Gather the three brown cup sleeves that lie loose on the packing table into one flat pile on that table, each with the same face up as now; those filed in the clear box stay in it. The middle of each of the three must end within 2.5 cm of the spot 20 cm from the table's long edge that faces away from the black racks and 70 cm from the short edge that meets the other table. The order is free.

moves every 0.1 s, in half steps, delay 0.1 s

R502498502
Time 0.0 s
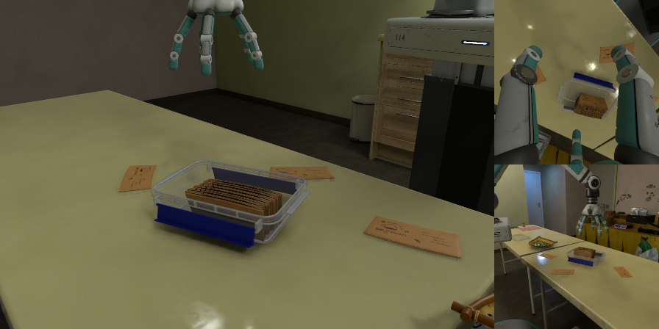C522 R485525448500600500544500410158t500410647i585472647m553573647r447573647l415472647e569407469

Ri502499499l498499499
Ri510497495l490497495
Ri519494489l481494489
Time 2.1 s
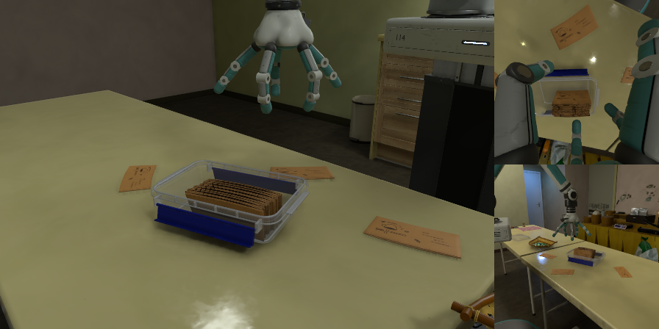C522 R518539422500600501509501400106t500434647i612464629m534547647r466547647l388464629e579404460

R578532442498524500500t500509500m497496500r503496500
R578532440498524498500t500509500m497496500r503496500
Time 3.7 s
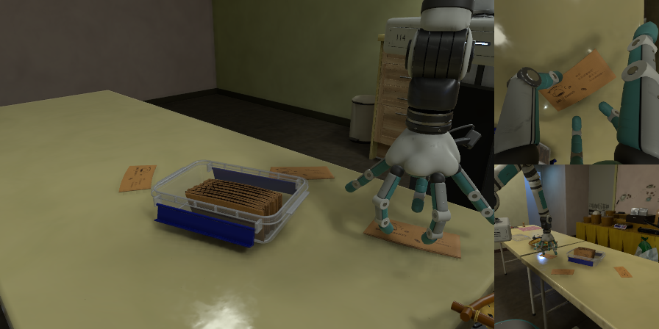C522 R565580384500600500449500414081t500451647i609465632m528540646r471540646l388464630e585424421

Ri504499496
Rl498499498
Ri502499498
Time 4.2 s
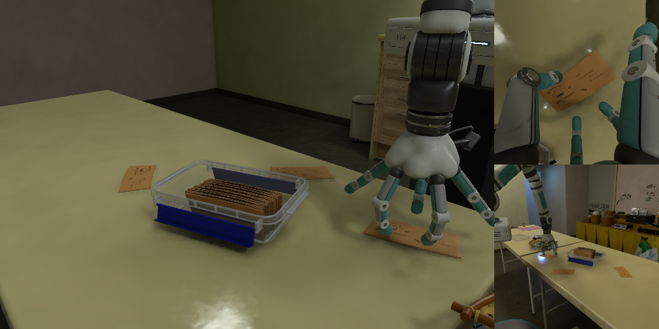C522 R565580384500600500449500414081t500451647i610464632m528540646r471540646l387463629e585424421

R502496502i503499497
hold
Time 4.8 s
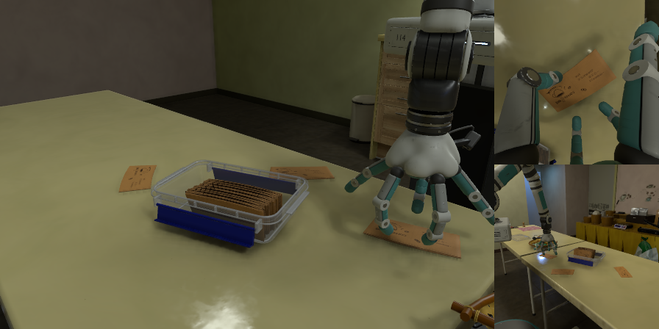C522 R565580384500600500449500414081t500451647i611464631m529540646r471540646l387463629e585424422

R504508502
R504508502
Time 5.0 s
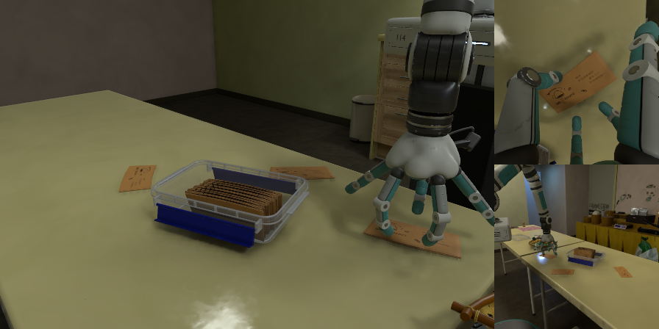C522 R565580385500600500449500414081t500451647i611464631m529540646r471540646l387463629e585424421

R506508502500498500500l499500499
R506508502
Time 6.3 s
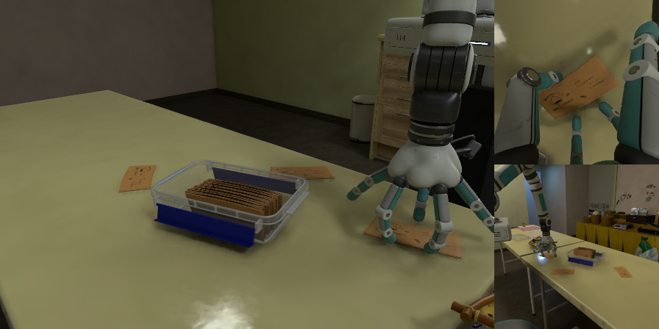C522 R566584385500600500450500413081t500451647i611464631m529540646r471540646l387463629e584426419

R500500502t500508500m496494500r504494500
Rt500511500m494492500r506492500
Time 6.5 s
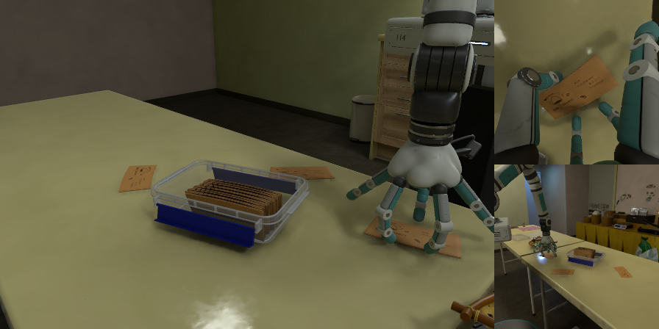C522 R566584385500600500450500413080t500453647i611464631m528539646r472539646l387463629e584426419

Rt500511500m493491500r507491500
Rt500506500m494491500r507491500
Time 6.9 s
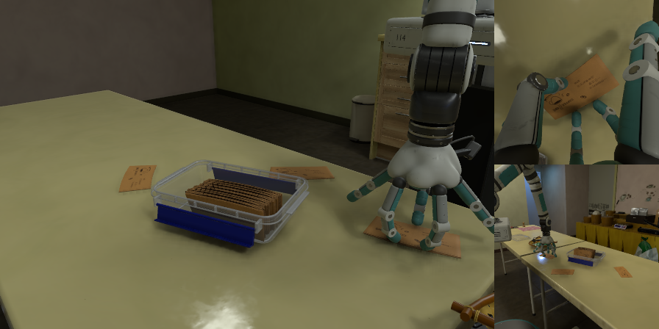C522 R566584384500600500450500413056t500465647i611464631m521529647r479529647l388464630e584427419

Rt500505498i501500499m498498499r501498499l500499500
Rt500501500i502499498m499500500r500499500l499499499
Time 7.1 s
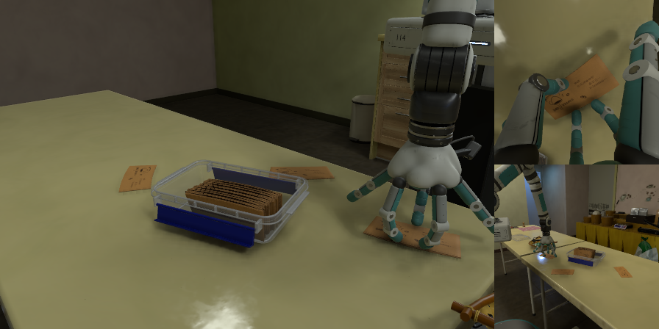C522 R566584384500600500450500413050t500468646i611464631m520527646r480527646l388464630e584427419

Rt500501500
Rt500503499i501500499m498498499r502498499l500501500
Rt500508497i496501503m496494498r504495498l504502504
Rt500497500i501500499m501501500r500501500l499500499
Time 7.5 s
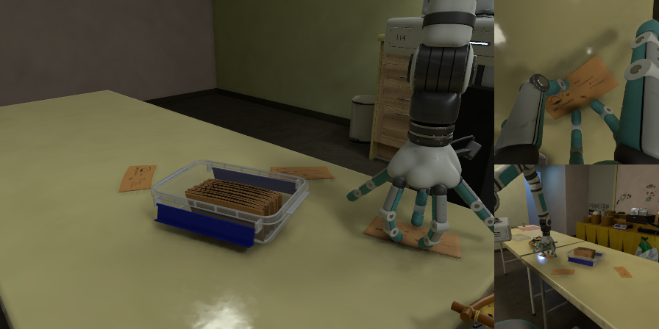C522 R566584384500600500450500413049t500469646i612464630m519527646r480526646l388463630e584427419

R502492502t500491501i504499496m504505501r496505501
R502482502t500486502i504499497m507509501r493509501l498499498
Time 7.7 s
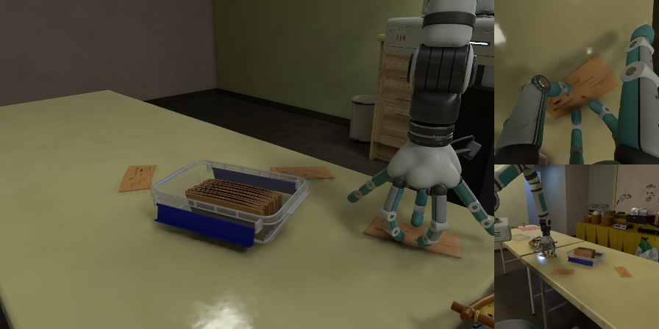C522 R566584384500600500450500413042t500473645i607465634m517524645r482524645l389464631e584427419

R500476502t500488501i504499496m507510501r493510501l498499498
R500478502t500489500i503499497m507510500r493510500
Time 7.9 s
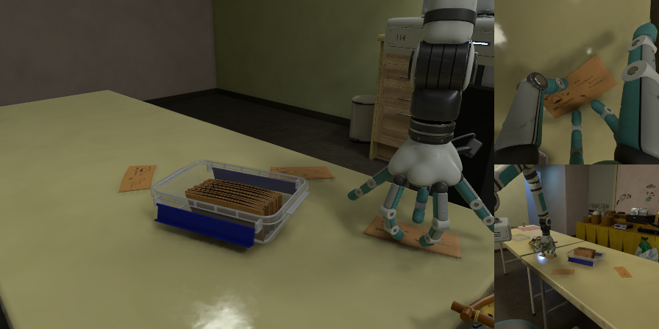C522 R566582385500600500450500413056t500463646i610464632m521529646r479529646l389464631e585425420

R500488502t500492500i502499498m506508500r495508500l499500499
Rt500495500
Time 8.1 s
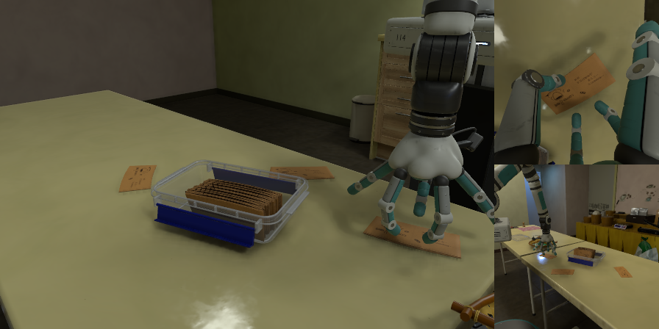C522 R566580385500600500450500413070t500456647i612464630m525535647r475534647l387463629e585424421

hold
Rr499501500
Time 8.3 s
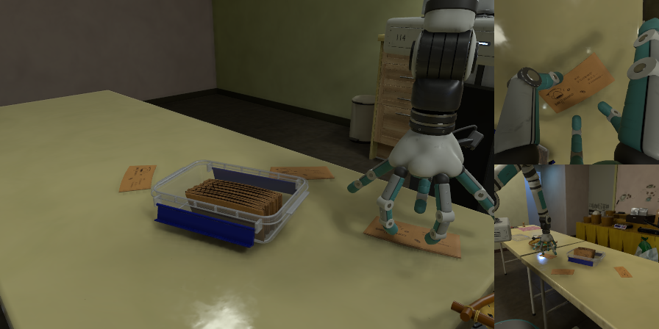C522 R566580384500600500450500413079t500452646i613463629m528539646r472539646l387464629e585424421

hold
R500504502
R500514502
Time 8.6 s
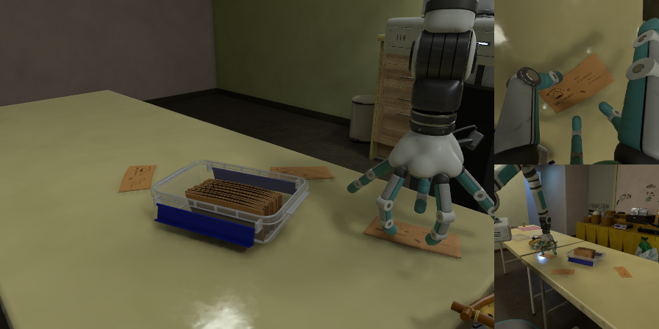C522 R566580384500600500450500413081t500452646i613463629m529540646r472539646l387464629e585424421

R500518502
R500516502
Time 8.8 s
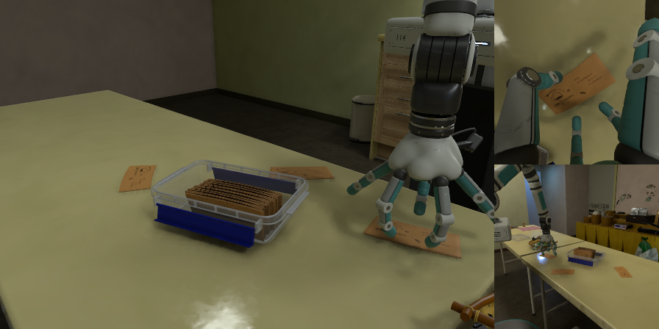C522 R566582384500600500450500413081t500452646i613463629m529540646r471539646l387464629e585426420

R502508502
hold
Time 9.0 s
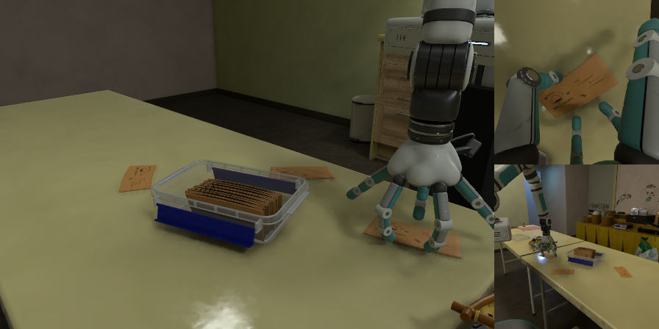C522 R566583384500600500450500413081t500452646i613463629m529540646r471539646l387464629e584426419

hold
R500498502
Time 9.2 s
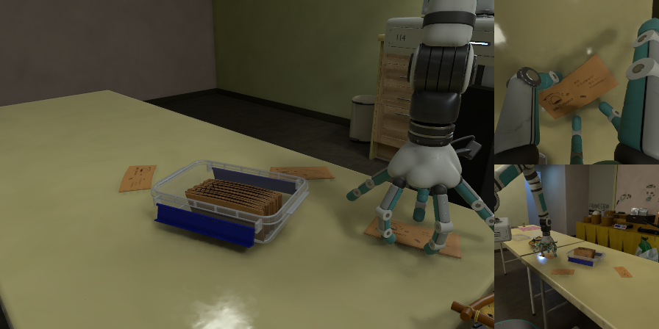C522 R566584384500600500450500413081t500452646i613463629m529540646r471539646l387464629e584427419

Rt500501500m500499500r500499500
R500500502t500504500m498497500r502497500
Rt500508500m496494500r505494500
Rt500510500m494492500r506492500
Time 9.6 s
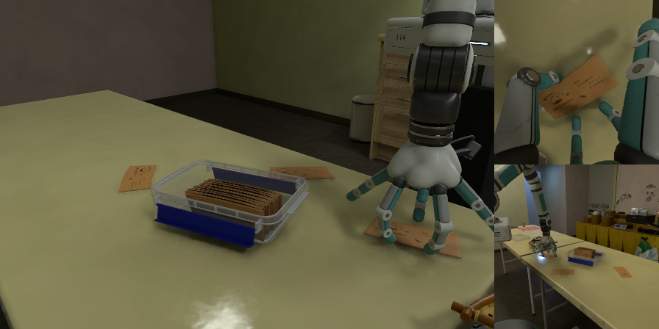C522 R566584384500600500450500413080t500453647i613463629m529539646r472539646l387464629e584427419

Rt500511500m493491500r507491500
Rt500505500m493491500r506491500
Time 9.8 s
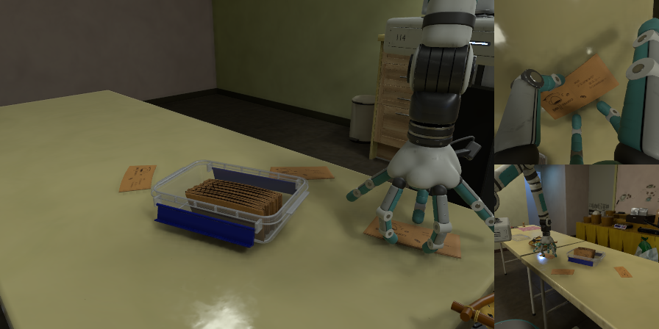C522 R566584384500600500450500413069t500459647i613463629m526535646r475534646l387464629e584427419

Rt500505500m497496500r503496500
Rt500504500m497496500r502497500
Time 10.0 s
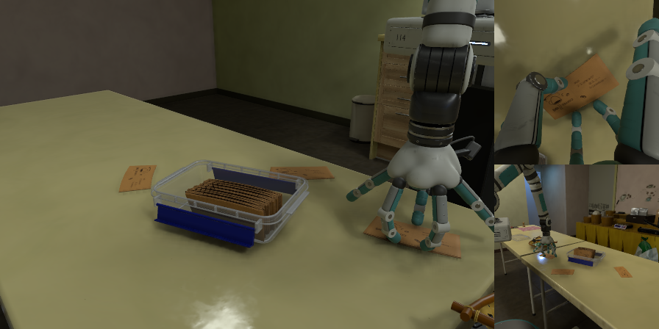C522 R566584384500600500450500413056t500464647i613463629m521530647r479529647l387464629e584427419

Rt500504499i499500501m499498499r501498499l501500501
Rt500501500i499500500m500499500r500499500l500499500
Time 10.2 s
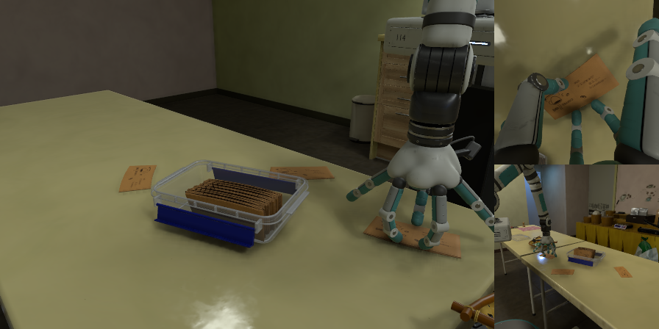C522 R566584384500600500450500413052t500466647i613463629m520528646r480527646l387464629e584427419

Rt500501500m500499500r500499500l501500500
Rt500504499i499501501m498497499r502497499l501500501
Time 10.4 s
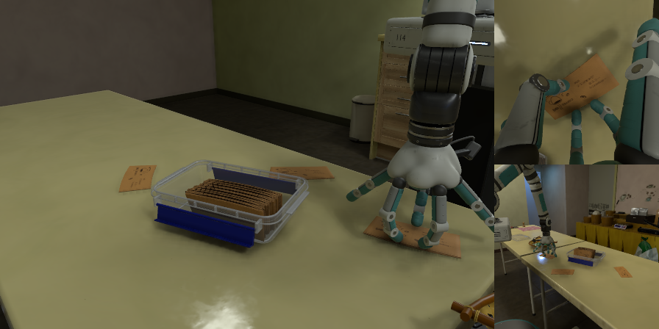C522 R566584384500600500450500413049t500468646i612463630m519526646r481526646l387463629e584427419

Rt500499500i502499498m500501500r500501500l500500499
Rt500499500i502499498m500500501r501500500
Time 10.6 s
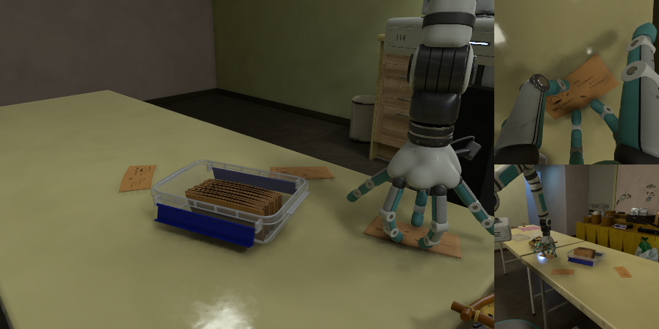C522 R566584384500600500450500413048t500469646i609464633m519526646r481526646l388463630e584427419

Rt500498501i504499496m500501501r500501501
Rt500497501m501502501r499502501
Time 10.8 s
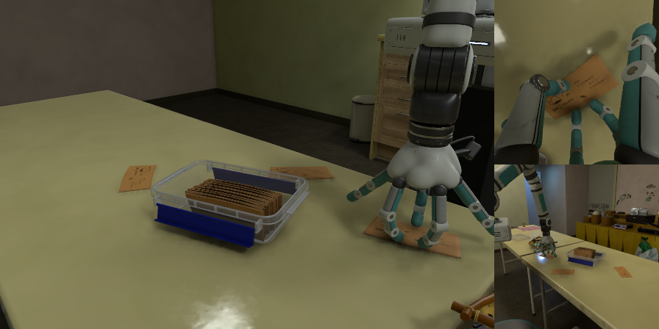C522 R566584384500600500450500413048t500468646i609464632m519526647r481526646l390464632e584427419

R500490502t500494501m503504500r497504501l498500498
R500482502t500491500m505507500r495507500
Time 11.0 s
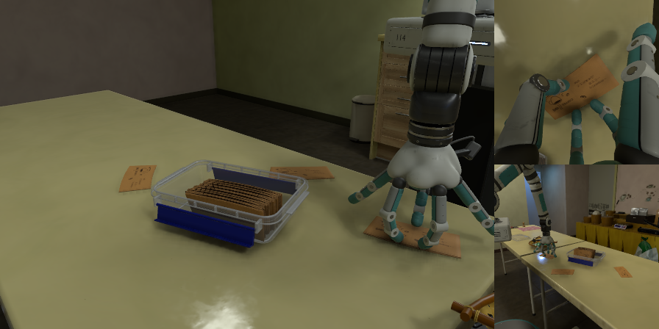C522 R566584384500600500450500413050t500467647i609465632m519527647r481527647l391464633e584426419

R500478502t500490500m507509500r493509500l498499498
R500478502t500489500m507510500r493510500l495498495
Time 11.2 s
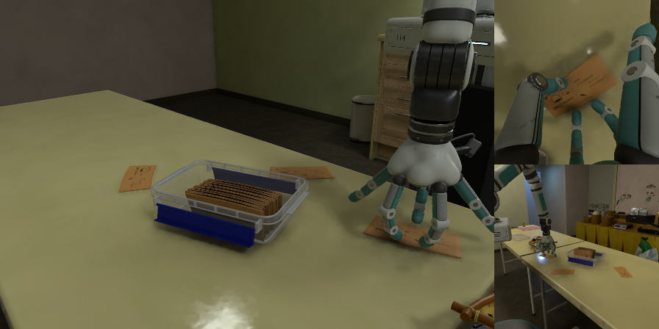C522 R566582384500600500450500413057t500463647i609465632m521529647r479529647l392465634e585426420

R500486502t500492500r494508500l495498495
hold
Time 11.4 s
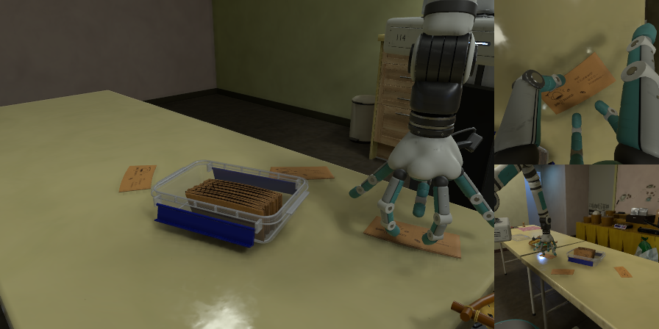C522 R566580384500600500450500413071t500456647i609465632m525535647r475535647l392465634e585424421

Rl497499498
R502498502m501501500
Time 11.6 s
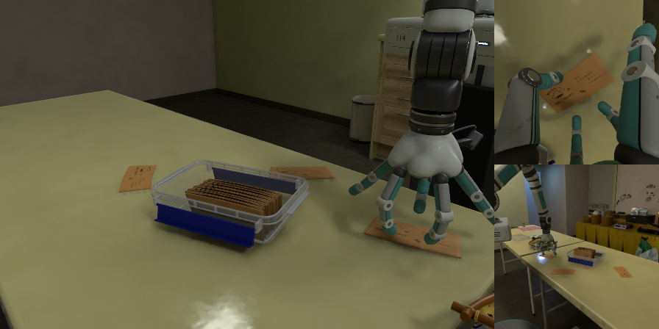C522 R566579384500600500450500413080t500452647i609465632m528539647r472539647l391464633e585424421

Rl496499496
Rl497499497
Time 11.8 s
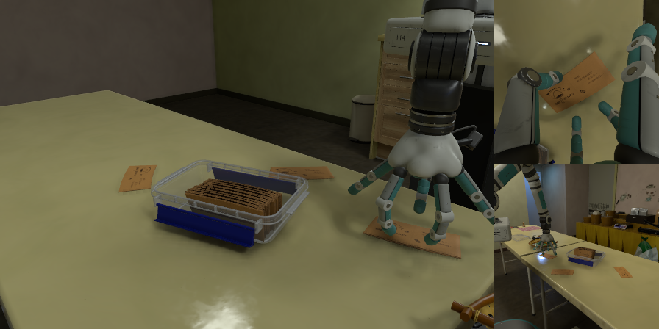C522 R566579384500600500450500413081t500452647i609465632m528539647r471540647l390464632e585424421

R500502502
R500510502
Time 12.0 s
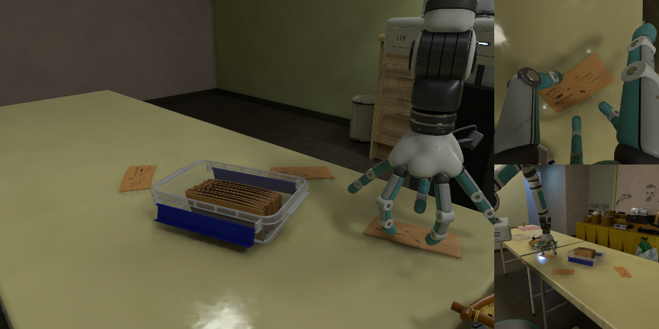C522 R566579384500600500450500413081t500452647i609465632m529539647r471540647l388463630e585424421

R502516502
R502516502
